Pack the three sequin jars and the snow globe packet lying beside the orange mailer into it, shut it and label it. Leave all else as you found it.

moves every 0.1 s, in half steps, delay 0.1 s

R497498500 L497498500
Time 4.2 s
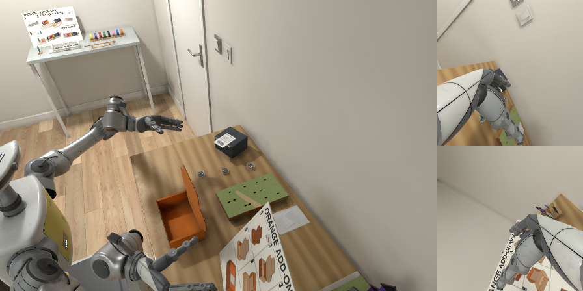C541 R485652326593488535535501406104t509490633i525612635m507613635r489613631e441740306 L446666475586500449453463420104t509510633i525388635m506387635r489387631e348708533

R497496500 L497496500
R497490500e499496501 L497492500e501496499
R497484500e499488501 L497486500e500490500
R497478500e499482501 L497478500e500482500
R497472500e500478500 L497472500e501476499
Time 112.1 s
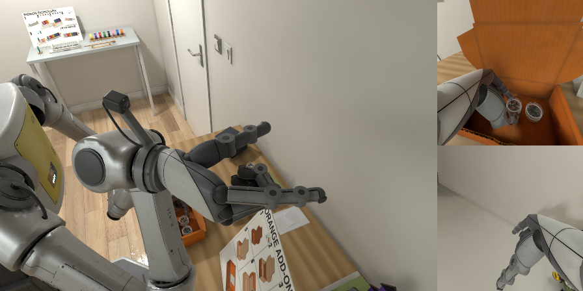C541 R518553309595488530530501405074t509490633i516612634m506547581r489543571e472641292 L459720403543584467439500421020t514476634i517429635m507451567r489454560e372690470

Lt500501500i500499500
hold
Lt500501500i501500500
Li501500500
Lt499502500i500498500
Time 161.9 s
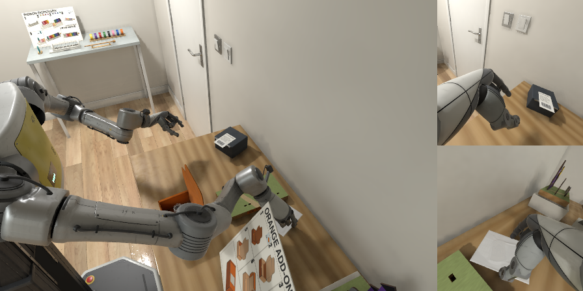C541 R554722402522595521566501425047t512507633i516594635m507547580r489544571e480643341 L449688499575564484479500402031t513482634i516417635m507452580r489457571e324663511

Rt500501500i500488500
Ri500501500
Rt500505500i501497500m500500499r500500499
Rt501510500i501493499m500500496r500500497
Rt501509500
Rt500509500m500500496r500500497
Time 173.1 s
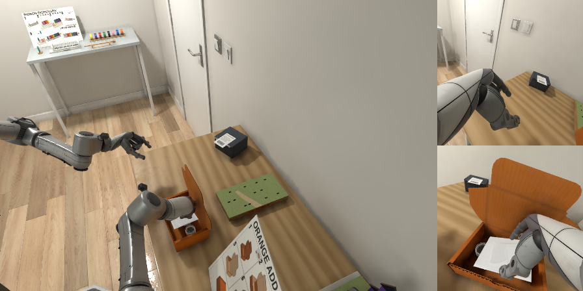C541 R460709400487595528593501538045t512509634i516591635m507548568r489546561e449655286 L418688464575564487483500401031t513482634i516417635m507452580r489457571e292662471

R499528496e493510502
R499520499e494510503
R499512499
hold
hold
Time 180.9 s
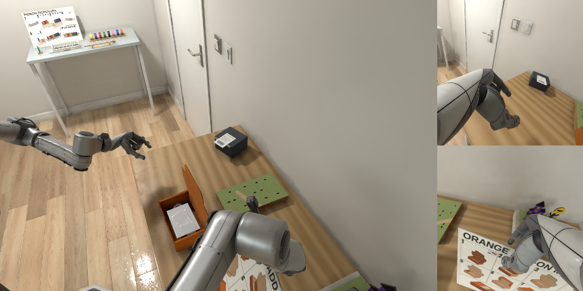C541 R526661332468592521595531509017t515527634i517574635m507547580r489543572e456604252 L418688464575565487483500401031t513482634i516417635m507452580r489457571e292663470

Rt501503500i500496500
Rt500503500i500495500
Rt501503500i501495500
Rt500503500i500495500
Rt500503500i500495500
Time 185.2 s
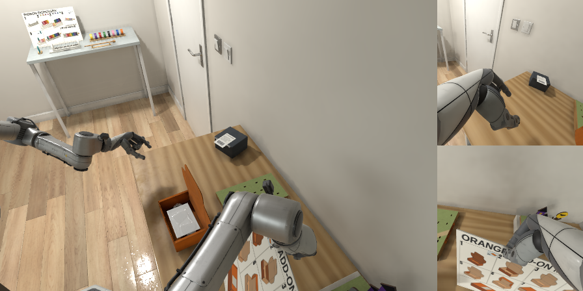C541 R535661341470592524595531503000t517541634i518555636m507548568r489547560e461606264 L418688464575565487483500401031t513482634i516417636m507452580r489457571e292663470

Rt500499500 Li500504500
Ri500500499 Lt500497500i500504500
Rt500499499i500500499 Lt501486498i501515497m500500498r500499498
Rt500499500i500502500 Lt500499500i500501500m499500500r500499500
Rt500496499i499509500m500500501r500500501 Li500496500
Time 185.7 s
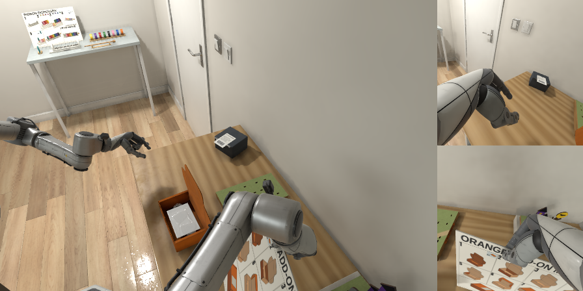C541 R535661341470592524595531502000t516538634i518555635m507548568r489547560e461606264 L418688464575565487483500401014t515472633i517429634m507453579r489456570e292663470

Rt499492499i498519499m500499506r500498505 Lt499506501m500500501r500500501
Rt499489500i498522497r500499505
Rt498489500i499515499m500499508r500499506
Rt498490501i499508501m500500506r500499505
Rt499494500i500501501m500500505r500498505
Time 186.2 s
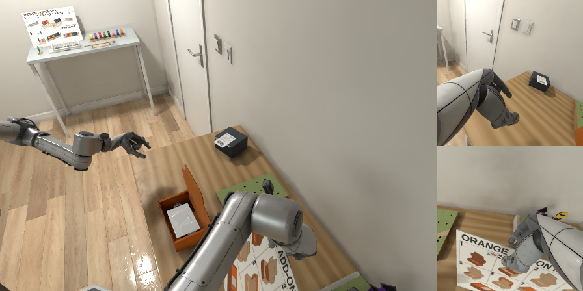C541 R535661341470592524595530502020t515526634i516578634m507547576r489546566e461606264 L418688464575564487483500401024t514477634i517422635m507453580r489456571e292663470

Rt500498500i500500501r500498504
Rt500501500m500500502
hold
hold
R504486501e504486513 L504496496499504499500
R516462501e510476524 L517494488497512494500
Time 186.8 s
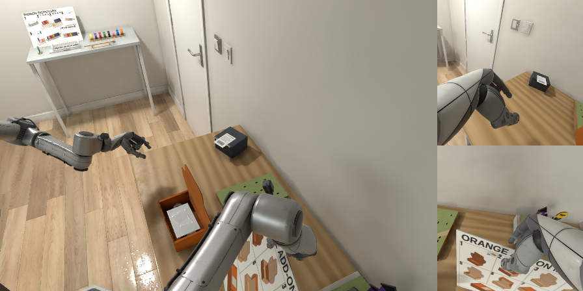C541 R535661341470592524595531502024t514523634i516579636m507547580r489543571e461606264 L418688464575564487483500401024t514477634i517422635m507453580r489456571e292663470

R526442502 L531492482496520490500e514492508
R528432505 L542490479494526489500
R507442507510500498500 L548488474493530487500
R468472508524498495500 L548490471493532487500
R441492504535496492500 L548486471493532487500
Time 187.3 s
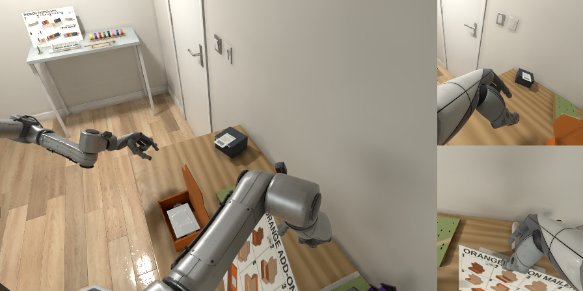C541 R540648343470592527595530503024t514523634i516579636m507547580r489543571e462598268 L427687459576558470465498406024t514477634i517422635m507453580r489456571e295661473

R431500503539496494500 L549484469493532487500
R428506506541496495500 L550486471493532487500
R427510513541496495500 L550488474493532487500e547492512
R427518516539496494500 L552490475491530486500e550492512
R424528518541498495500 L549490475493530487500
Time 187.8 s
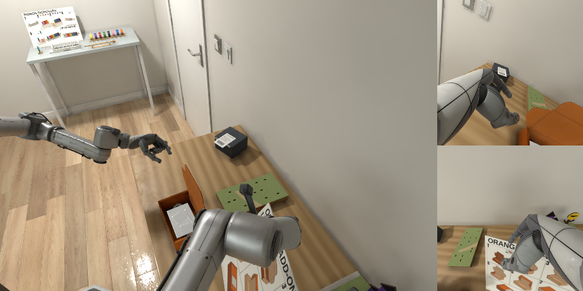C541 R523647346474580555597521515024t514523634i516579636m507547580r489543571e453604245 L441683450569547445439498421024t514477634i517422635m507453580r489456571e304660476

R423542523541498495500 L541490478494526489500
R421554530541500495500 L528490482496518493500
R420568537538500495500e454636484 L515494490497510494500
R423580543535500495500
R432588542532504495500
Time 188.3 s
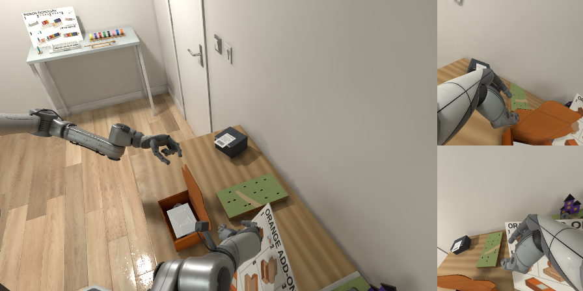C541 R504659354478558578597508521024t514523634i516579636m507547580r489543571e442625234 L451681445561538430424500435024t514477634i517422635m507453580r489456571e314658478

R437588542531506497500
R448578536524504498500
R462560528517504497500
R478538517510502498500
R490516507
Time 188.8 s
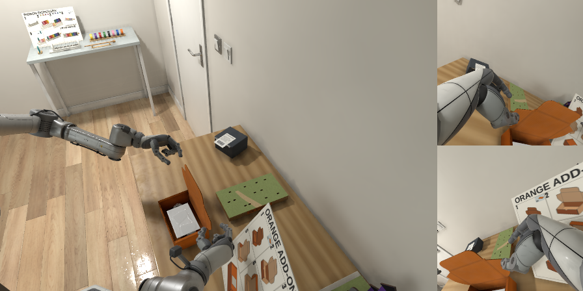C541 R490679365483539590598500519024t514523634i516579636m507547580r489543571e423664241 L451681445561537430424500435024t514477634i517422635m507453580r489456571e315658477

R496502501503500500500
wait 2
L499498499
hold
L496498499
L496498499
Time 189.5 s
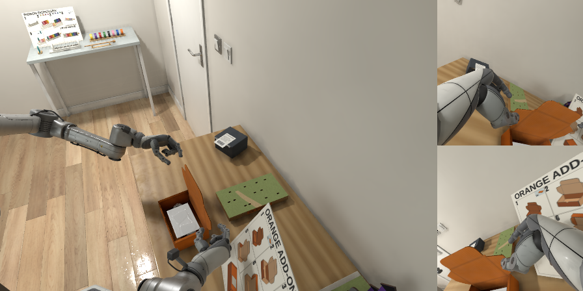C541 R489681366483537591598500519024t514523634i516579636m507547580r489543571e421667243 L451681445561537430424500435024t514477634i517422635m507453580r489456571e315659477

hold
hold
R495506514 L508504489
R492512531 L518512476
R491514538 L522514471
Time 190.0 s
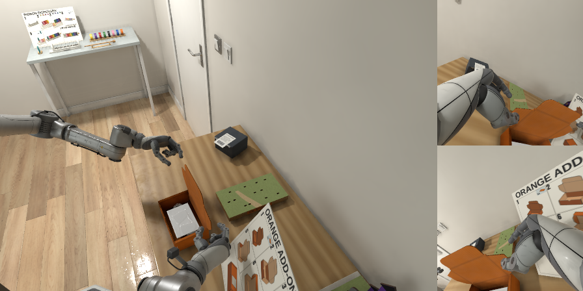C541 R488682368483537591598500519024t514523634i516579636m507547580r489543571e421668244 L452682443561537430424500435024t514477634i517422635m507453580r489456571e315659477

R491512536 L521512473
R492510531 L518510476
R491510530 L515510476
R492510526 L515508476
R492508523 L514506480
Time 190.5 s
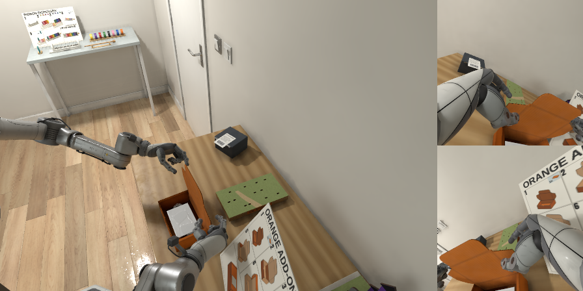C541 R486686377483537591598500519024t514523634i516579636m507547580r489543571e420674253 L458686436561537430424500435024t514477634i517422635m507453580r489456571e321665472

R495502514 L507504487
hold
R499498499
hold
hold
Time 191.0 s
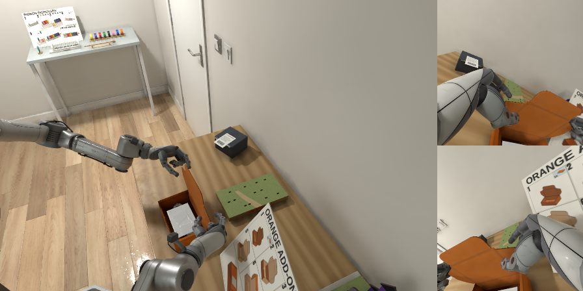C541 R486686380483537591598500519024t514523634i516579636m507547580r489543571e420676256 L459686434561537430424500435024t514477634i517422635m507453580r489456571e324667470

hold
hold
R500498497
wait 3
Rt501504500i500495500 Lt501495500i500502500
R497500500t501505500i500494500 Lt501494500i500504500
Rt501505500i500494500 Lt501494500
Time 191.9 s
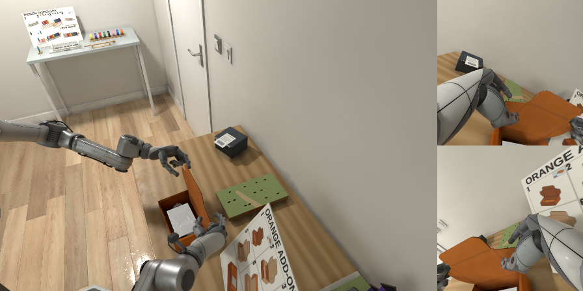C541 R486686380483537591598500519021t514525634i516576636m507547580r489543571e420676256 L459686434561537430424500435021t514475634i517423635m507453580r489456571e324667470

Rt501505500i500494500 Lt501495500i500504500
R499498499i500494500 Lt501496500i500504500
Rt501504500i501494500 Lt501496500
Rt501504500i501493500 Lt501496500i500504500
Rt501504500i501494500 Lt501496500i500504500
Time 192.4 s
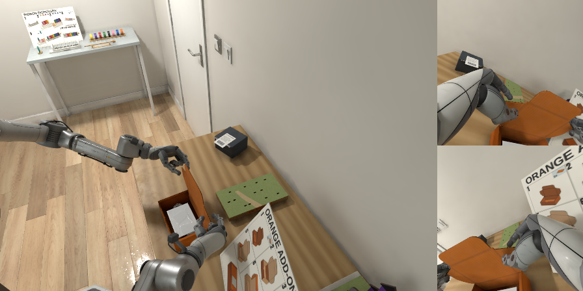C541 R486687380483537591598500519009t515532634i517567636m507547580r489543571e420676256 L459686434561537430424500435011t516467634i517428635m507453580r489456571e324667470

Rt501504500i501494500 Lt501496500
Rt501504500i501494500 Lt501496500i500504500
Rt501504500i501494500 Lt501496500i500504500
Rt501504500i500494499 Lt501496500i500504500
Rt501504500i500496499 Li500504500
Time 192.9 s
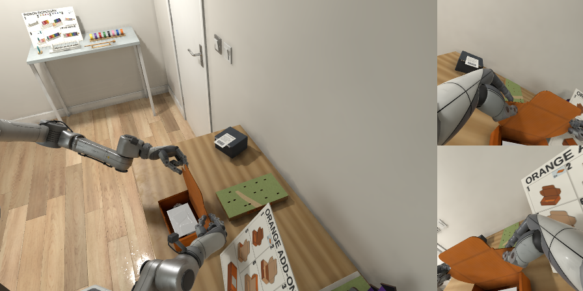C541 R486687380483537591598500519000t516538634i518558636m507547580r489543571e420676256 L459686434561537430424500435001t517461634i517434635m507453580r489456571e324667470

Rt501504500 Lt500497500i500504500
Rt500502499i500497499 Lt500497500i500504500
Rt500506498i501492498m500500498r500500498 Lt501496500i501505500
Rt501510496i502488495m500500496r500500497 Li501505500
Rt501511496r500500497 Lt500500499i500501500
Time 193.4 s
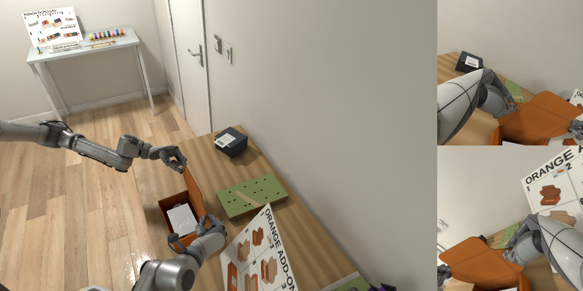C541 R486687380483537591598500519000t517540634i518555635m507547579r489543570e420676256 L459686434561537430424500435000t517457634i517439636m507453580r489456571e324667470

Rt501511496i502489496m500500497r500500497 Lt500496498i500505498m500500499r500500499
Rt501511497m500500497r500500497 Lt501491497i501509496m500500496r500500497
Rt501510497m500500497r500500497 Lt501489497i502510496
Rt501510497m500500497r500501497 Lt501489496m500500497r500500497
Rt501511497m500500497r500501497 Lt501490496m500500497r500500497
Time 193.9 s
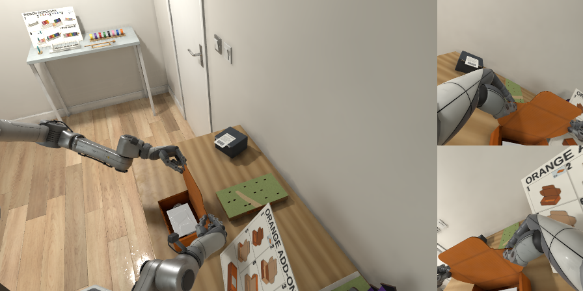C541 R486687380483537591598500519000t517540634i518555635m507547574r489543565e420676256 L459686434561537430424500435000t518456634i518441635m507452576r489456568e324667470

Rt501511497m500500497r500501497 Lt501490496m500500497r500500497
Rt501511497m500500497r500501497 Lt501491497i502510496m500500497r500500497
Rt501511497m500500497 Lt501491497m500500497r500499497
Rt501510497m500501498r500501499
Rt501510496m500501498r500502499 Lt501490497m500500497r500499497
R493498499500508500500t501510496m500501499 L496498496500492500500
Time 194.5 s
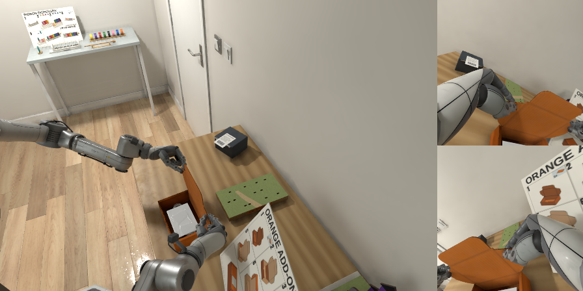C541 R486687380483537591598500519000t517541634i518555635m507548569r489545561e420676256 L459686434561537430424500435000t518455634i519441635m507452571r489455563e324667470

R484498499500522500500t501510496 L490498490500478500500t501491497m500499497r500499498
R476498496500532500500t501510497e409572557 L483498486500468500500e482560438
R473496496500536500500t500510497e400572573 L480498483500464500500e484566427
R476498499501538499500t500510497e397564587 L484498482501462499500e493566415
R479500505501538499500t501510497 L490500479501462499500e501564409
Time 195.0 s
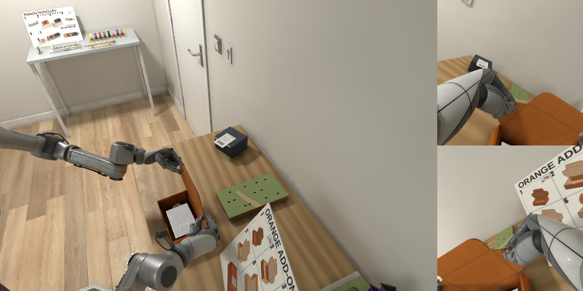C541 R483686379501538593600500498000t517540634i518555635m507548568r489547560e403689266 L457686433573538444439500421000t518455634i519440635m507451568r489454561e319678459

R479500507500538500500t500510497 L492500476499462499500
R478500509501538501500t500510497e416528594 L491498475499464499500
R475498512503538500500t500509497e431516583 L494498475499464499500t501495498r499499499
R476498516501536499500t500508497i502487495e439510580 L499498472499464499500
R478498520501536499500t500507497e451504577 L501500470500462500500
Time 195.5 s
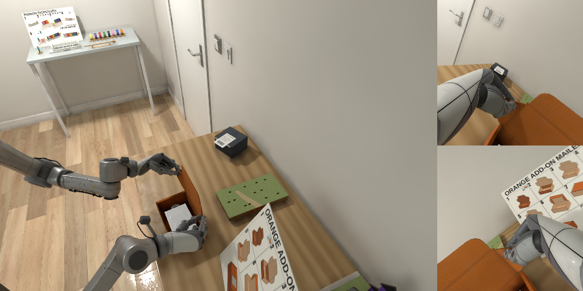C541 R480687379533538586593500464000t517542633i518556636m507548568r489547560e379699288 L455686430588538472470500405000t518453633i518438636m507451568r489454561e320692436

R478500520500536500500t499506498e463498570 L502498469500462500500e539520419
R482498516500528500500t499507498e476496551 L502498474501472499500e534508450
R490498510501514499500t500508497e491498527 Le519502480
R495498509t500509497
Rt500509497 L501496496499500499500i501514495
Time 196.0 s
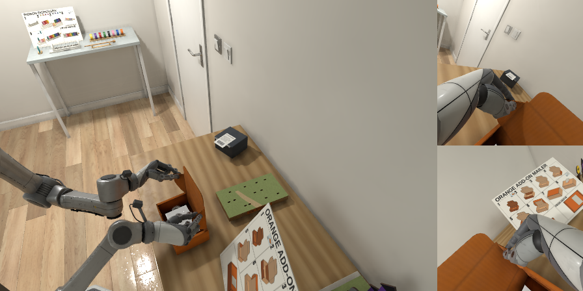C541 R477687381555538574580500440000t517541634i518556636m507548568r489547560e370699302 L455687426593538496496501400000t518453633i518438636m507451568r488453560e327697419

Rt500509497
Rt500509497 L500498494500500500500
Rt499509497
Rt499509497 L501498496
Rt499509497
